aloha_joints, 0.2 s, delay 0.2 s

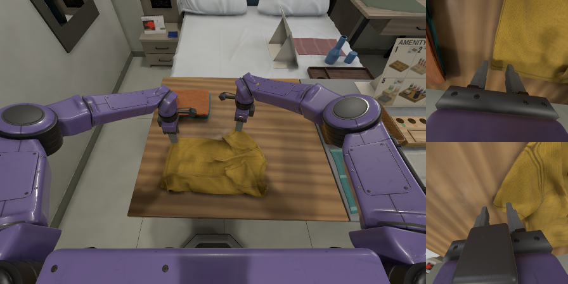R joints 92 13 58 55 90 77 -61, 619 -118 46, 0 1 -100, -97 23 0, 40. L joints 91 30 64 78 74 78 -66, 563 162 41, -1 0 -100, -100 2 1, 40. Torso joints 757. Base. Head 0 57. Camera 120 0 680, 54 0 -84, 0 -100 0
[1.588, 0.515, 1.124, 1.367, 1.299, 1.360, -1.152, 0.43, 1.599, 0.221, 1.009, 0.965, 1.564, 1.341, -1.067, 0.43, 0.757, 0.000, 0.000, 0.000, -0.001, 0.999]

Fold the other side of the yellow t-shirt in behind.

[1.567, 0.501, 1.123, 1.337, 1.308, 1.355, -1.167, 0.43, 1.568, 0.199, 1.009, 0.914, 1.572, 1.348, -1.090, 0.43, 0.757, 0.000, 0.000, 0.000, -0.002, 0.998]
